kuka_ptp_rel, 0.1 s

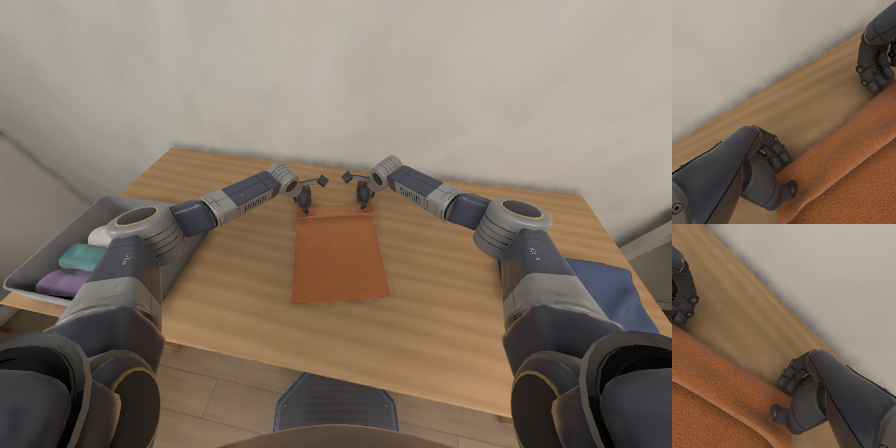R joints 17 73 -91 48 64 -48 36, 680 -95 826, -10 8 -99, 99 10 -9, 27, tips 15 26 124, 21 68 125, 4 68 125, -13 68 122, -28 70 109. L joints 21 71 -92 56 56 -51 46, 660 104 825, -9 -9 -99, -100 2 9, 26, tips 15 -26 124, 21 -68 125, 4 -68 125, -13 -68 122, -27 -70 109. Torso joints 571. Base. Head 0 52. Camera 110 0 1425, 62 0 -79, 0 -100 0

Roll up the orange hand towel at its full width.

R: PTP_REL {A1 -0.03, A2 -0.12, A3 -0.04, A4 -0.04, A5 -0.07, A6 0.11, A7 0.05}
R: GRIP(25.2)
L: PTP_REL {A1 -0.36, A2 0.01, A3 0.20, A4 -0.66, A5 0.71, A6 -0.34, A7 -0.72}
L: GRIP(26.2)
